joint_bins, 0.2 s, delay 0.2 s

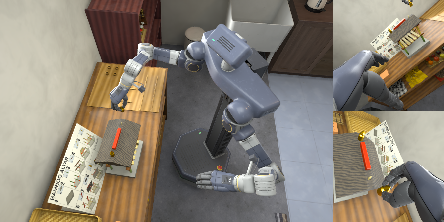R joints 37 89 -62 93 68 -86 33, 554 -126 368, 3 1 -100, 95 30 3, 10, tips 15 34 124, 24 58 126, 6 59 125, -10 42 58, -22 41 52. L joints 100 70 -38 101 113 -104 -31, 313 409 395, 19 -15 -97, -77 60 -24, 96, tips 15 12 123, 21 -106 124, 4 -106 125, -13 -107 122, -28 -104 102. Torso joints 624. Base. Camera 590 567 1374, -21 -49 -85, -92 39 0

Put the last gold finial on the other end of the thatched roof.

120 126 123 123 121 131 134 0 128 130 127 128 127 127 128 128 128 128 129 127 128 128 128 128 128 128 128 128 128 128 255 128 128 128 128 128 128 128 128 128 128 128 128 128 128 128 128 128 128 128
